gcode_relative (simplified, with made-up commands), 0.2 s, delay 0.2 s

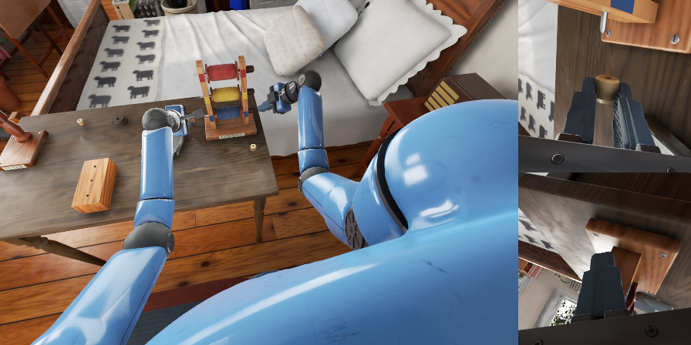R 667 -385 78, 58 40 -71, -81 30 -50, 0. L 743 -115 83, 60 -43 -68, -62 29 -73, 21. Base. Camera 90 -35 668, 47 -27 -84, -50 -86 0

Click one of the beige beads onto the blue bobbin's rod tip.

T1 G91 G1 X0.0 Y0.0 Z0.0 A0.0 B0.0 C0.0 S0.3
T2 G91 G1 X-3.6 Y-14.2 Z-1.0 A-0.3 B-0.7 C0.2 S0.0
